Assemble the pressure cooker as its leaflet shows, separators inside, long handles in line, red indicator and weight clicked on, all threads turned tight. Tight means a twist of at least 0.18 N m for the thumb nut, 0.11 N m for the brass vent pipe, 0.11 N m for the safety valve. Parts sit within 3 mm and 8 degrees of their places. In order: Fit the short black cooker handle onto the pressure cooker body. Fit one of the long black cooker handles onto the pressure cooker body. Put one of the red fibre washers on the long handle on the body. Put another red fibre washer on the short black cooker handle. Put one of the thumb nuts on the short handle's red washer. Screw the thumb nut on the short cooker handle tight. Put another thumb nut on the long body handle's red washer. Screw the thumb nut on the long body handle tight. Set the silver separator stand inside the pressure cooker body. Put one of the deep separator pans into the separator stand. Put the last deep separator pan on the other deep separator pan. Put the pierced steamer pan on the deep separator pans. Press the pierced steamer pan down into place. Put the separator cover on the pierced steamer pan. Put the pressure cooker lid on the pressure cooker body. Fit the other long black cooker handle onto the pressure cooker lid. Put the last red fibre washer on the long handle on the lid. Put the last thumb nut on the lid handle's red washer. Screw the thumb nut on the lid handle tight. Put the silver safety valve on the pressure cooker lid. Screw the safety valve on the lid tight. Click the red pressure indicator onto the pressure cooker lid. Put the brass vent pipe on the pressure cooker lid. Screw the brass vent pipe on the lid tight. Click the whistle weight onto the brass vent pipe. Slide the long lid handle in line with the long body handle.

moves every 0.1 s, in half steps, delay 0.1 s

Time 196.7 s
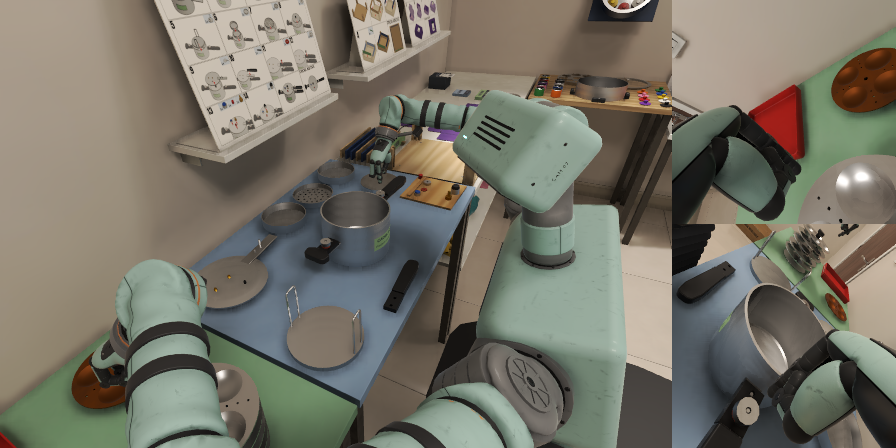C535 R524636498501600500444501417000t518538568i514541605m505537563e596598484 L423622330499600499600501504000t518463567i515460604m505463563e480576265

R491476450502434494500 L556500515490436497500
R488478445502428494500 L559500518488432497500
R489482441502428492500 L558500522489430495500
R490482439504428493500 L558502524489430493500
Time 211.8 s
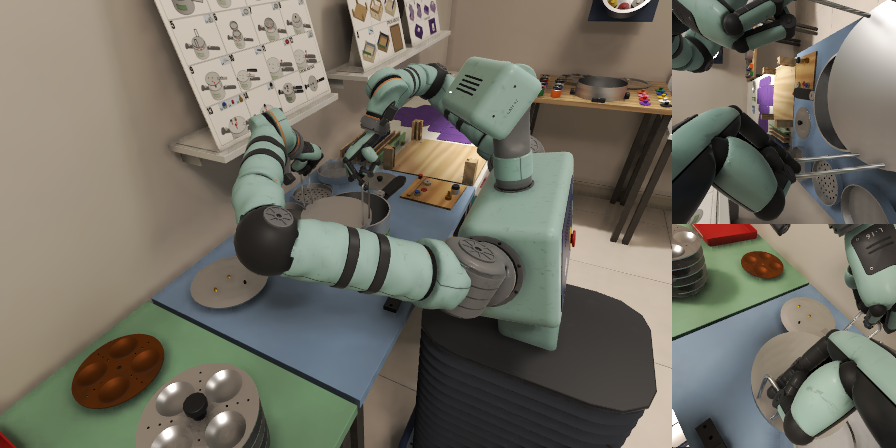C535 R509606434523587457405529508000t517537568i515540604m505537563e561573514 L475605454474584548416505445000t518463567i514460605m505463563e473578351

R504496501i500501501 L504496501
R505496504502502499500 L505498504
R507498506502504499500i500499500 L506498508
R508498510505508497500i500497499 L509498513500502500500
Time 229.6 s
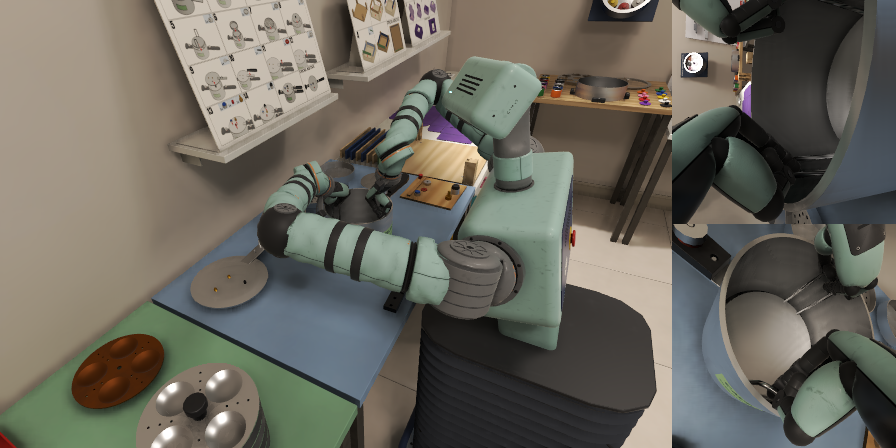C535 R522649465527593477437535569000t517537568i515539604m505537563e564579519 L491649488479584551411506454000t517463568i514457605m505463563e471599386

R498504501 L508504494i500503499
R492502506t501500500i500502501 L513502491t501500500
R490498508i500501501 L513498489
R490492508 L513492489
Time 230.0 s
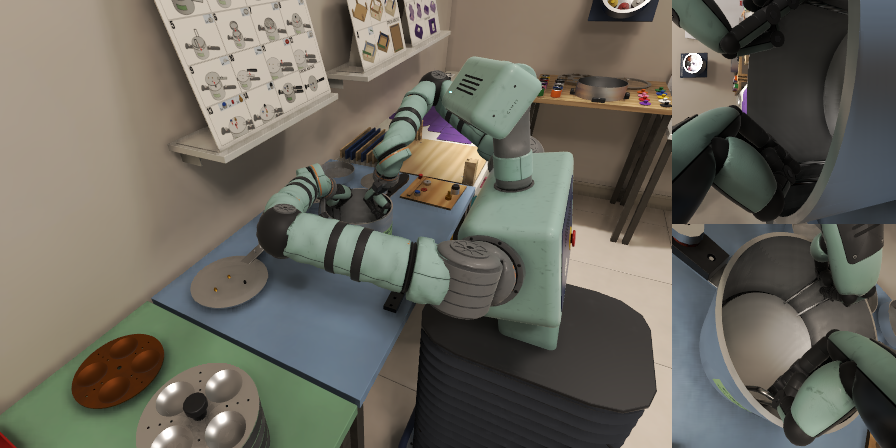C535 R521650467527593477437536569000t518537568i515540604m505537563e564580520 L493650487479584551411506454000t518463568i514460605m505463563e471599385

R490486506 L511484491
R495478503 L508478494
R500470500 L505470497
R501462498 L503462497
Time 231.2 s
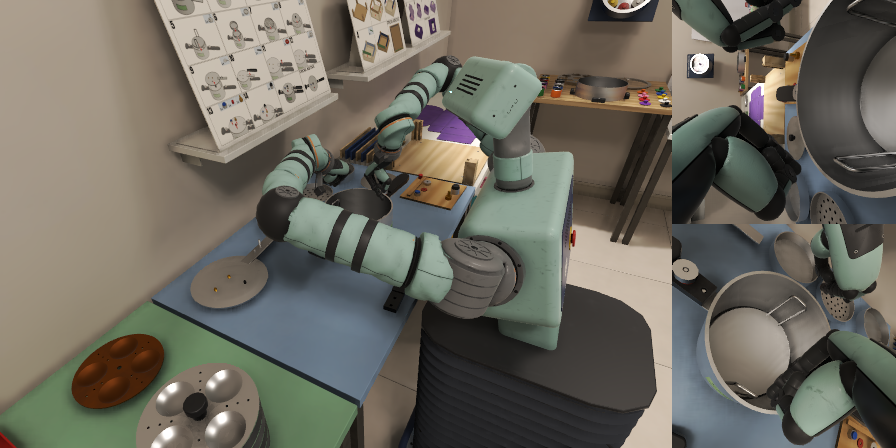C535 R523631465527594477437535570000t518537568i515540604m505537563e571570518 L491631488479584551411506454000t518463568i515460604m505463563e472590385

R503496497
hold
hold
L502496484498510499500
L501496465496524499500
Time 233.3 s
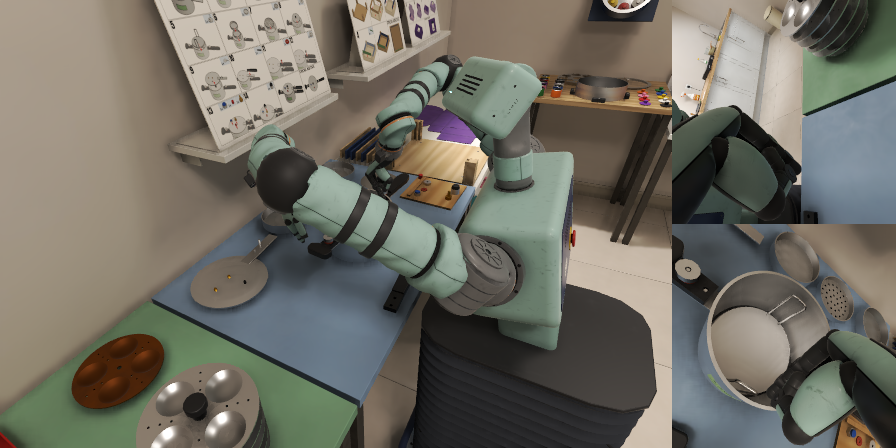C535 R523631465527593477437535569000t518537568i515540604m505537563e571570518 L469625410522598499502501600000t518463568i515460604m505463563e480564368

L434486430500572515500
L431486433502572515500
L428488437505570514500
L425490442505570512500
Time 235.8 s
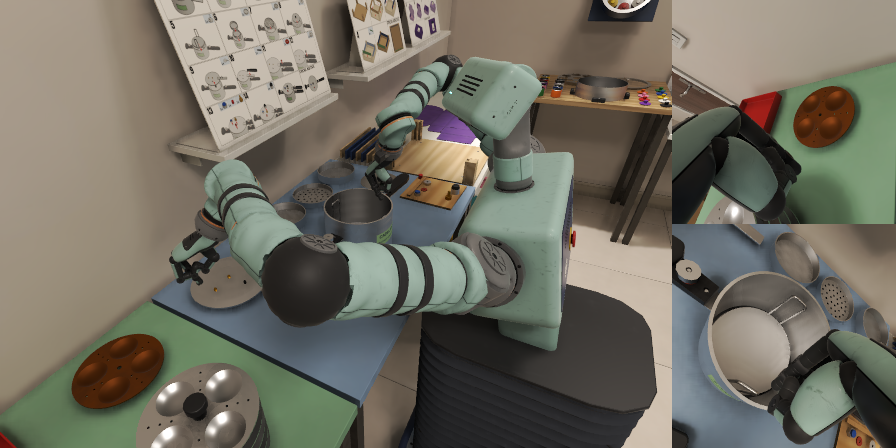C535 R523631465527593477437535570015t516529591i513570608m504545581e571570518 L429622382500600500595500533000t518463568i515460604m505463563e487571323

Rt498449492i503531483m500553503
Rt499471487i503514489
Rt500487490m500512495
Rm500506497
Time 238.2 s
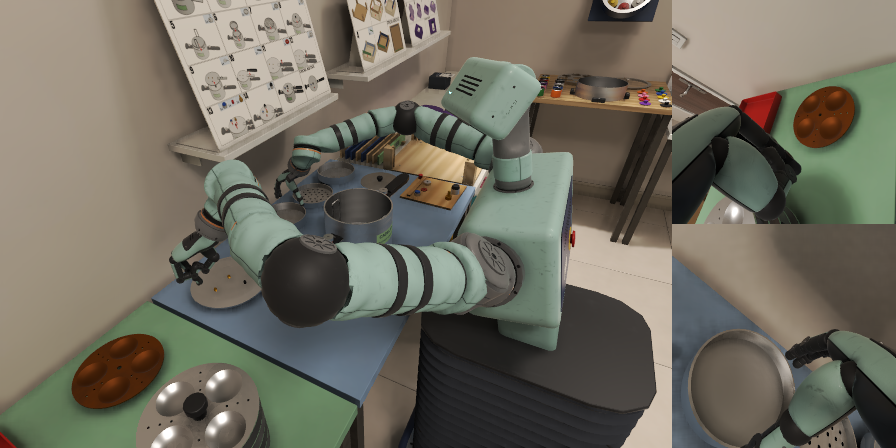C535 R451658509502600499423502564080t512488602i518591603m504592604e542599506 L428622382500600500595500533000t518463568i515460604m505463563e487571323

R485518510502498507500
hold
R504500501
hold
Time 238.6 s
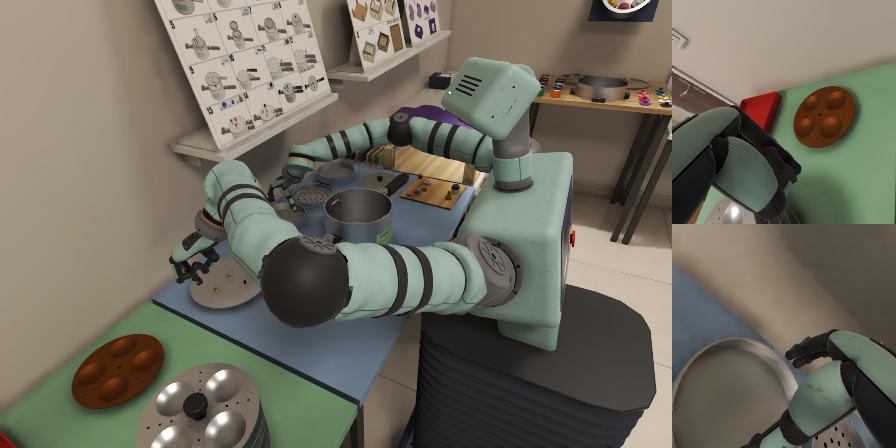C535 R449660510500600500423500563080t512488602i518591603m504592604e541602505 L429622382500600500595500533000t518463568i515460604m505463563e487571323

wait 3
R504496501
hold
hold
R504528499497500495500
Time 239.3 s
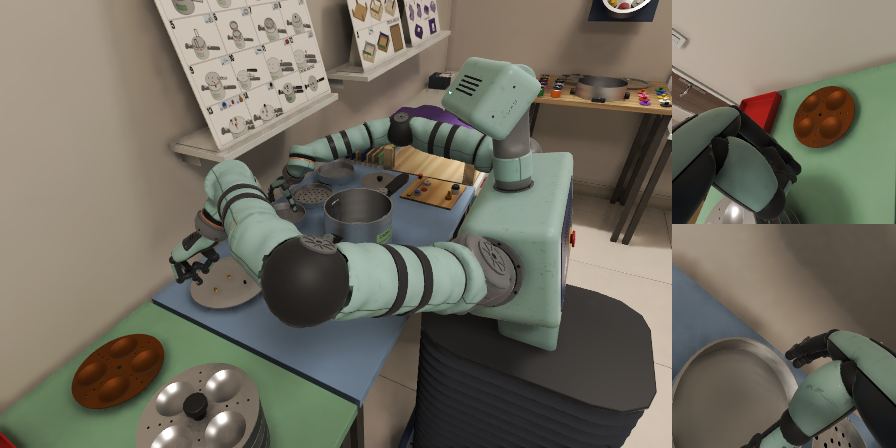C535 R449660510499600500423500563080t512488602i518591603m504592604e541602505 L428622382500600500595500533000t518463568i515460604m505463563e487571323

R505556497496500491500
R504544499497500495500
R504522501
R504512499
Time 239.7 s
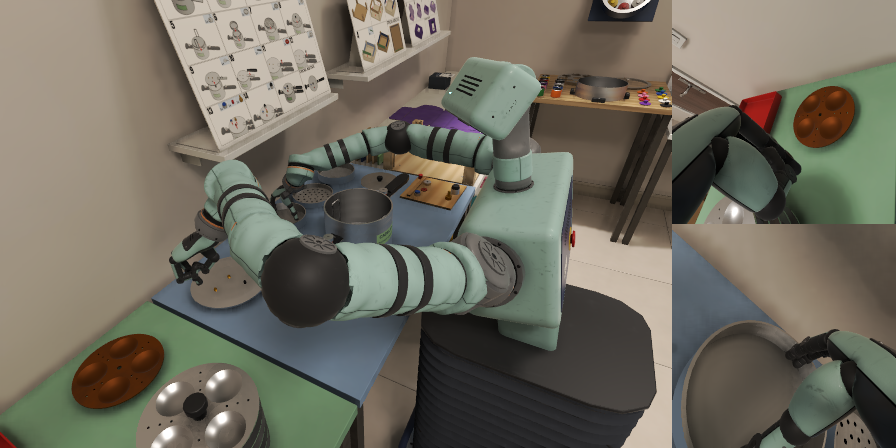C535 R449669510504600498423504563080t512488602i518591603m504592604e539608503 L428622382500600500595500533000t518463568i515460604m505463563e487571323

R504510499t500496498i500504498m500503498
R504506499498500499500t500491495i500509494m500509494
R504506501497500497500t501487492i500514490m500516489
R503506503t498485489i500516488m500519485
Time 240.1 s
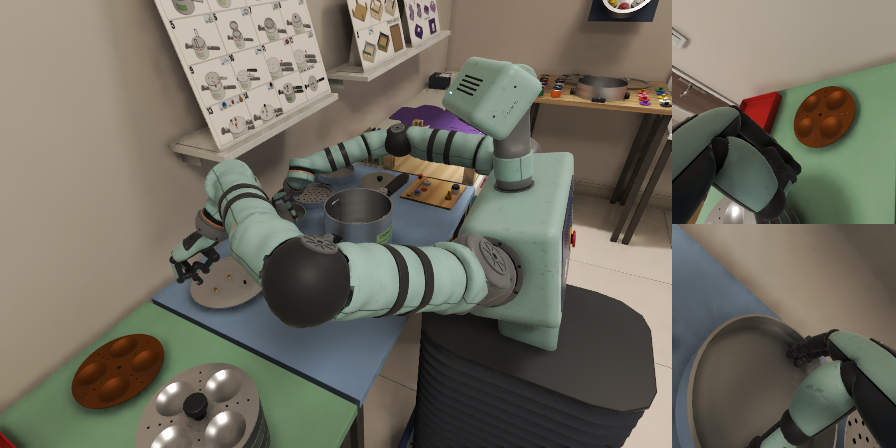C535 R449672510504600497423505563080t512482600i518596600m504596601e539609503 L429622382500600500595500533000t518463568i515460604m505463563e487571323

R504506501497500497500t500487489m500518486
R504506499t501485487m499519486
R504506499499500498500t502481485i500505497m499521486
R503506497497500497500t503477481i500505497m499522485
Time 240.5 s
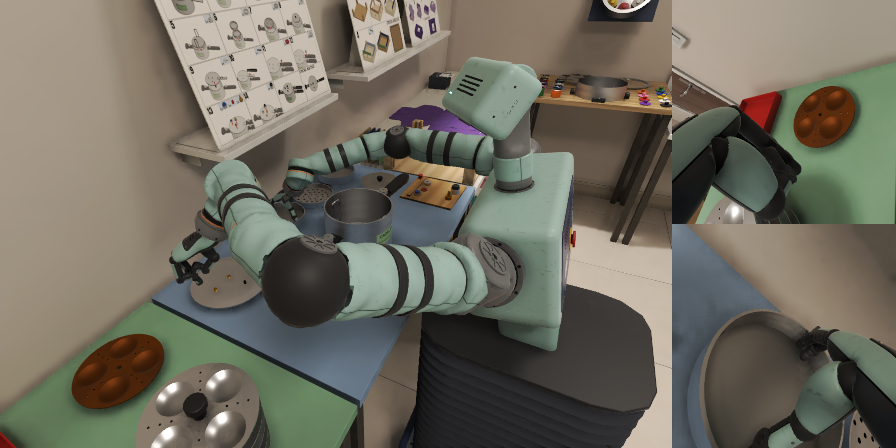C535 R449673510505600496423507563080t511486599i517607591m504600594e538610502 L429622382500600500595500533000t518463568i515460604m505463563e487571323

R504506495497500497500t503474479m499523485
R505506495t503471475i501505496m499524484
R506506493497498495500t503469472m499524483
R507508491t504466469i501505496m499525482
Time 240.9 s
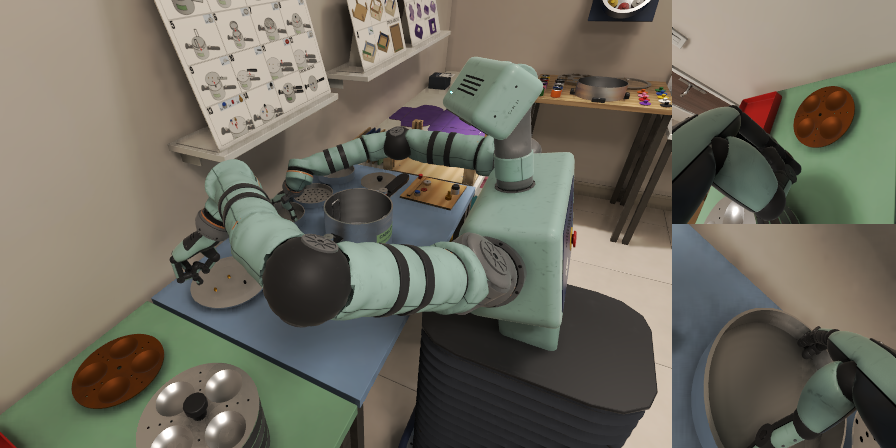C535 R450673509507600495423508563080t509487599i517609590m503603593e538610501 L429622382500600500595500533000t518463568i515460604m505463563e487571323

R507508491t507464466m500526482
Rt509462463i502505496m500527480
R508508494t510462462m500528479
Rt512462461m500528478
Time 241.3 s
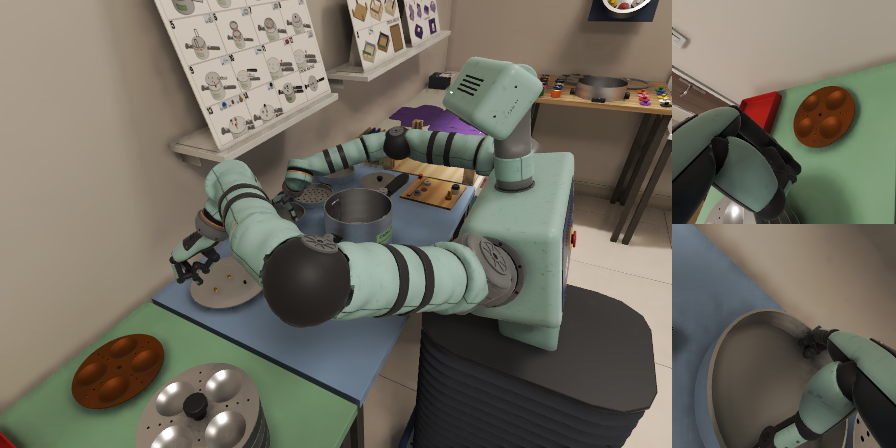C535 R450673508507600495423509563080t506488599i517609590m503604593e538610501 L429622382500600500595500533000t518463568i515460604m505463563e487571323

R507508496t514462461i502506496m500529477
Rt515462462m500530477
Rm500530476
Rt515461462i502506495 L501496502
R505508497i502507495m500529475
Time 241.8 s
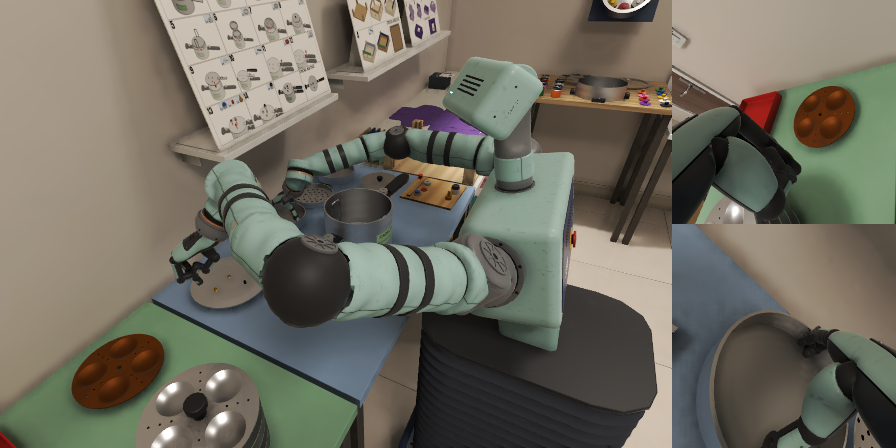C535 R450673508507600495423509563080t504488599i518609591m503606594e538610501 L429622382500600500595500533000t518463568i515460604m505463563e487571323

R505506497m500529474
R505500497t513461462
R505494497i502507494m501530473
R505484497
R504472499t511461462
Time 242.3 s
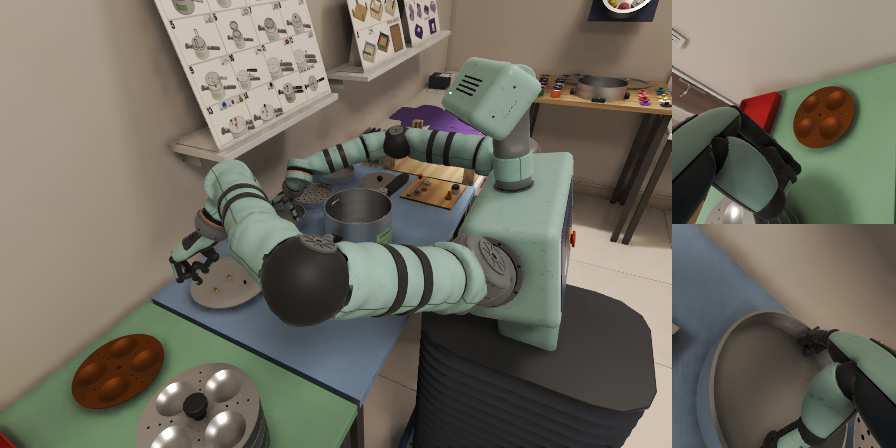C535 R450672508508600494423510563080t503488600i519609591m504607594e538609502 L428622382500600500595500533000t518463568i515460604m505463563e487571323

R506462500
R506460500i501507494
R504464501t512461462i500507493m499528473
R504480501i500508493
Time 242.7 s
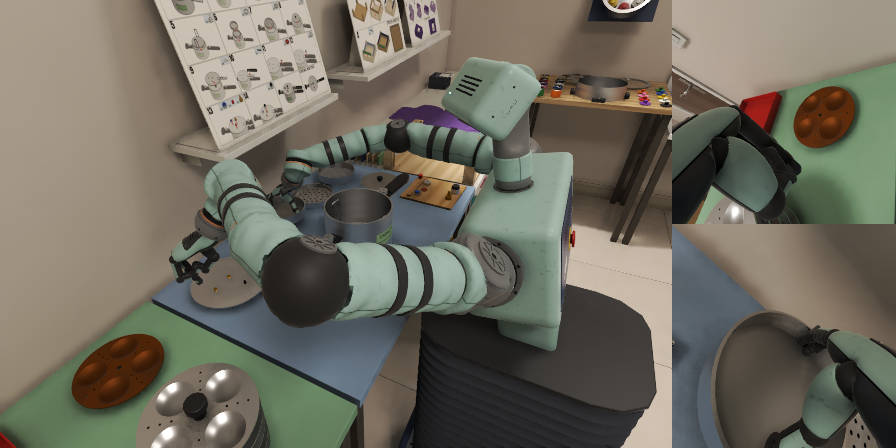C535 R450664508508599494423510563080t501488599i519609590m504608594e539604502 L429622382500600500595500533000t518463568i515460604m505463563e487571323

R504492499
Rt513461462m499528473
hold
R506496500t513461462
R516494494i500508493m499527473
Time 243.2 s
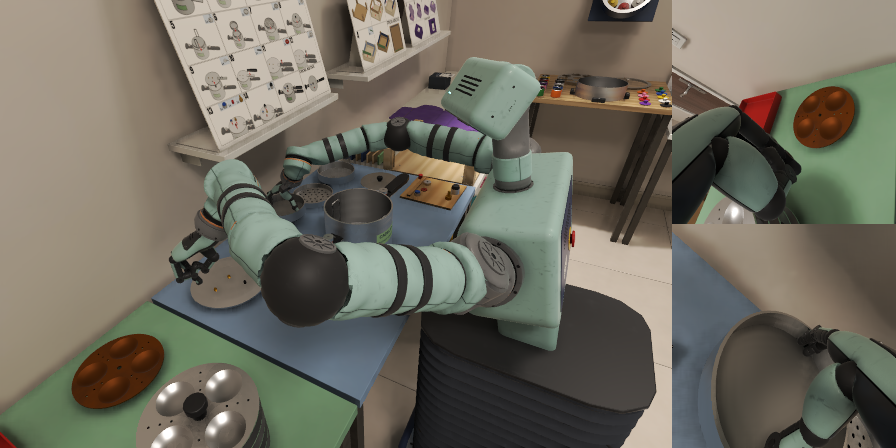C535 R450664508508599494423510563080t501489599i518609590m503608594e539604503 L428622382500600500595500533000t518463568i515460604m505463563e487571323

R529488485t513461462
R546468475
R557448468t513461462
R557428468i501509493
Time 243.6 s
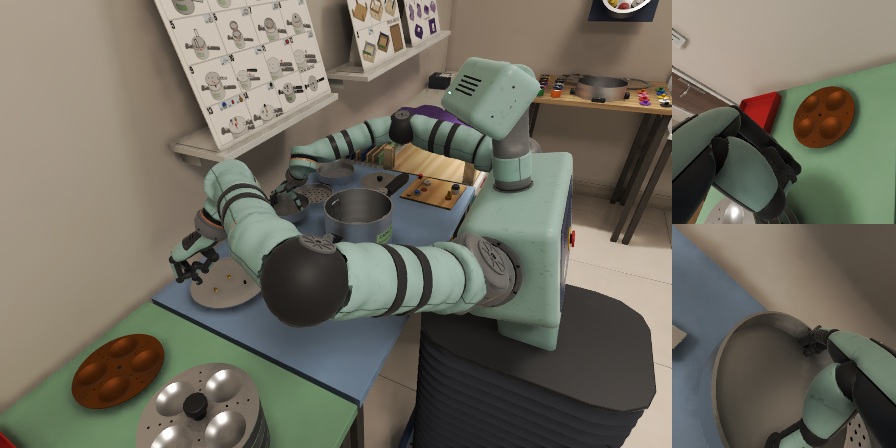C535 R457659503508600494423510563080t501489599i517609590m503608594e545596509 L428622382500600500595500533000t518463568i515460604m505463563e487571323

R552416471t513461462m500527473
R547410473e528448510
R542408476499504498500t513460462i502509492m501527473e528452506
R539406478498518499500
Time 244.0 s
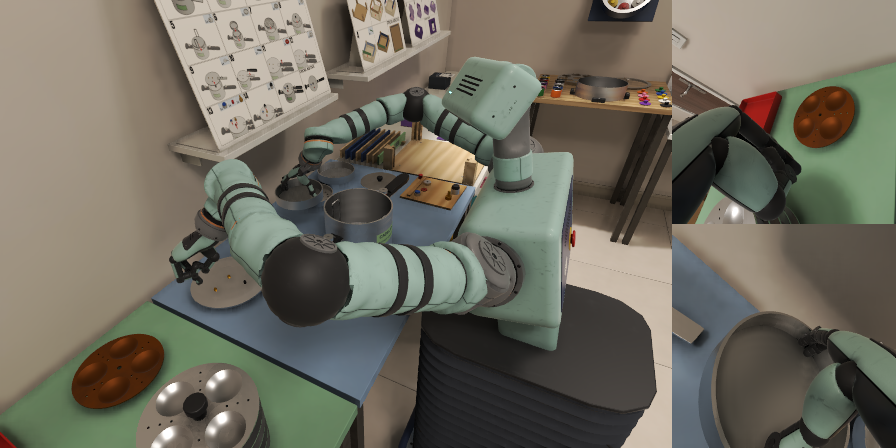C535 R468642497507600494423509563080t501489599i517610590m503608594e553583513 L428622382500600500595500533000t518463568i515460604m505463563e487571323

R539408478500534500500
R542406476501540498500t513460462m501527474
R545410471501542498500
R555420465501544498500
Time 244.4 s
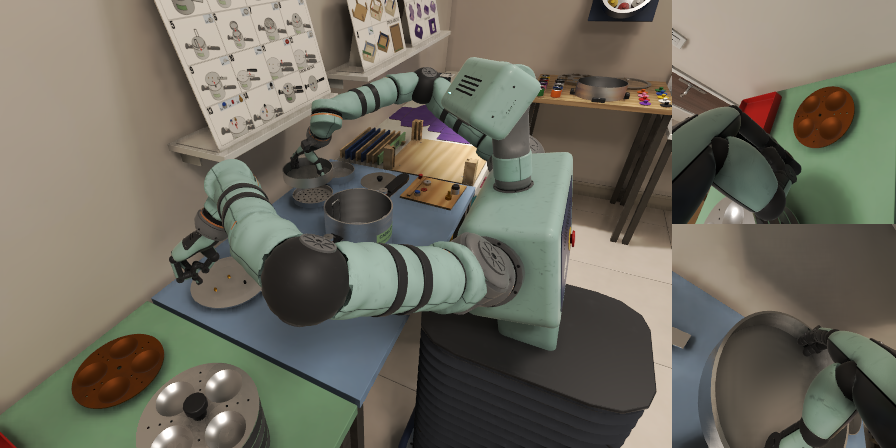C535 R476622492505600492441509580080t501489599i518610590m504608594e557569508 L428622382500600500595500533000t518463568i515460604m505463563e487571323

R564436462501544498500t512460462
R573474460500544500500t512460462
R576514457500542500500t513460462i501510491
R571546459501542498500m500526474
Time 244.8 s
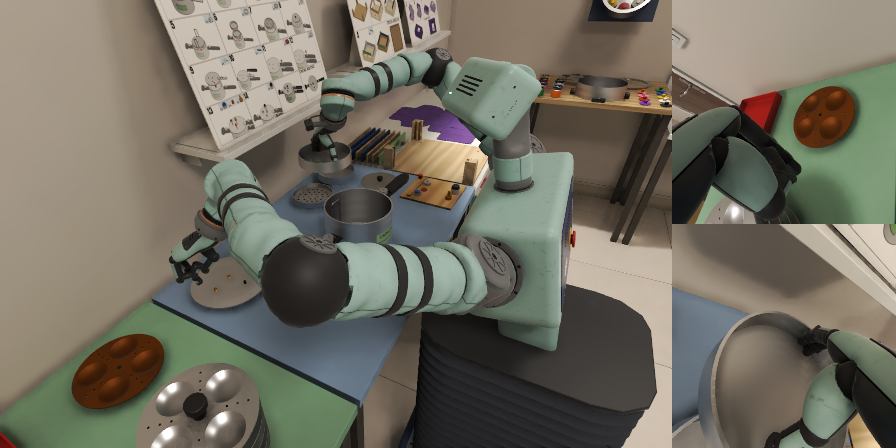C535 R490613483501600491470509595080t501489599i518610590m504608594e561561504 L428622382500600500595500533000t518463568i515460604m505463563e487571323

R561564465501544496500t512460462
R552570471501540498500t512460462
R544566477501536498500t512460462
R531548484501526498500t512460462i500510491e472534503
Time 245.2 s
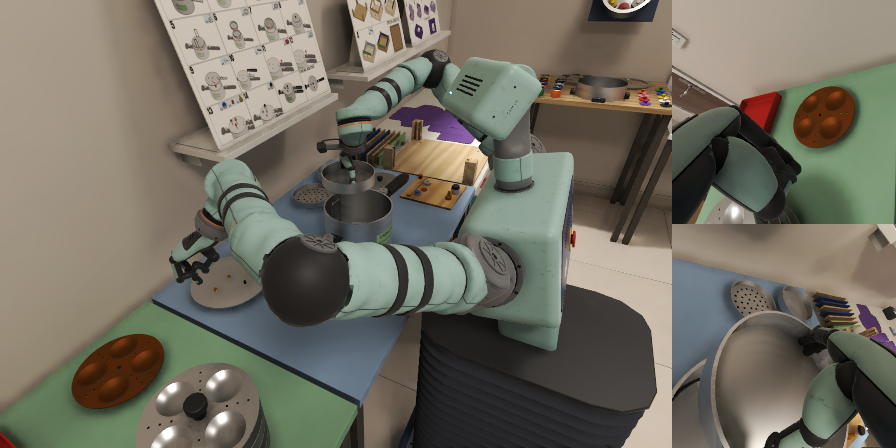C535 R503630475499600492504508600080t502489599i518610590m504608594e556566504 L428622382500600500595500533000t518463568i515460604m505463563e487571323

R519528491501516498500t512460462
R512512495t512460462
R507502498500502500500t512460462
Rt512460462
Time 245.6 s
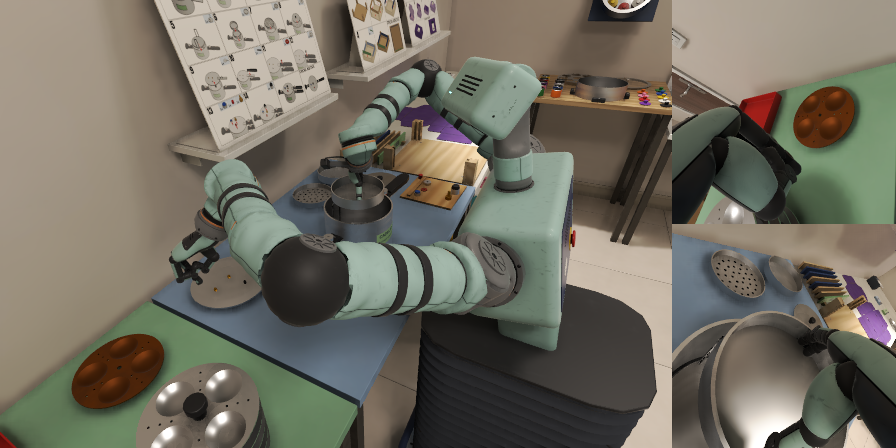C535 R506634474499600492511508599080t502489599i518610590m503608594e554569504 L428622382500600500595500533000t518463568i515460604m505463563e487571323

R502496501t512460462
R502500501t512460462
R501522502498500499500t512460462i501510490
R501546502t512460462
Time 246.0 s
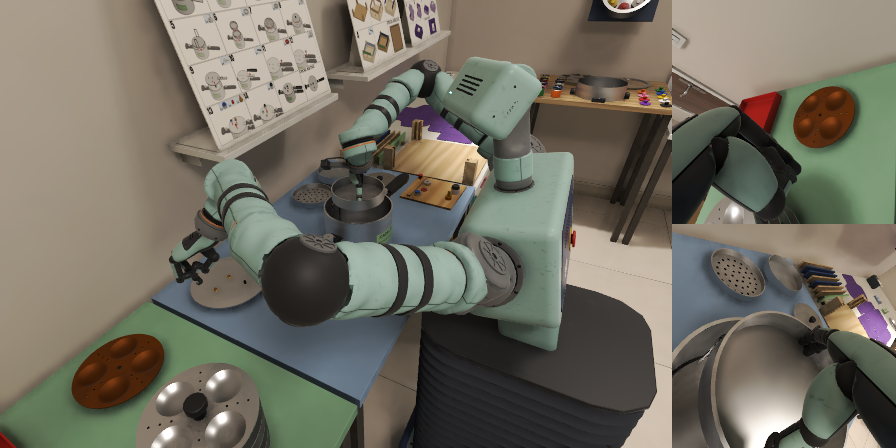C535 R505636474499600492512508599080t502489599i518610590m503608594e553570505 L428622382500600500595500533000t518463568i515460604m505463563e487571323

R501560502t512460462
R502568501t512460462i500511491
R502572499t512460462
R504570501t512460462m500525475
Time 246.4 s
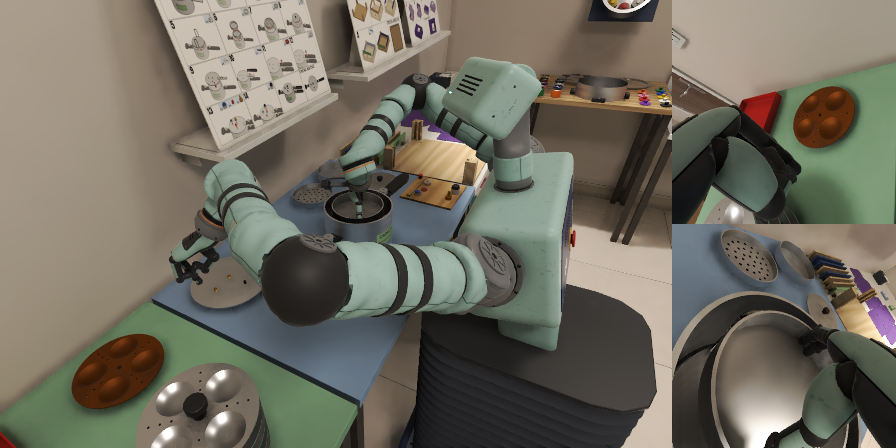C535 R505654474499600492511508599080t502489599i517610590m503608593e548580506 L428622382500600500595500533000t518463568i515460604m505463563e487571323

R505566504t512460462
R507558504t512460462
R509544507t512460462i501511490
R510528509t512460462i502511490m501525475
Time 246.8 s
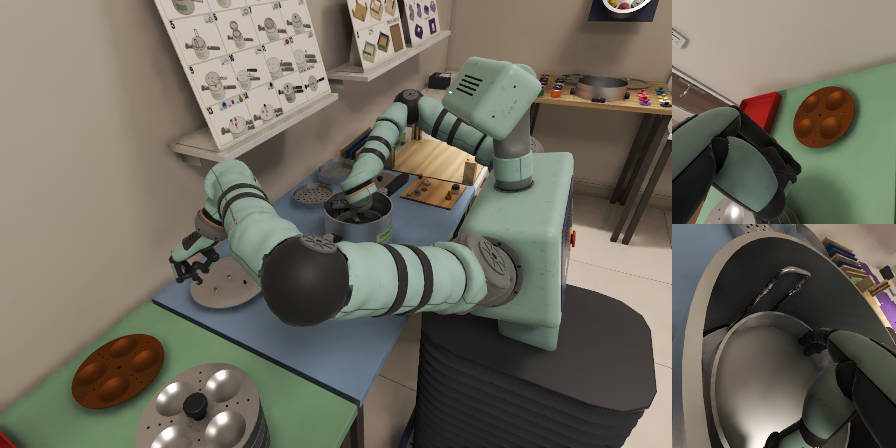C535 R506665475499600491511509599080t502489599i517610590m503608593e545588507 L428622382500600500595500533000t518463568i515460604m505463563e487571323

R507516506t512460462
R506510502t512460462m502525475
Rt512460462
R502498501t512460462m502526475
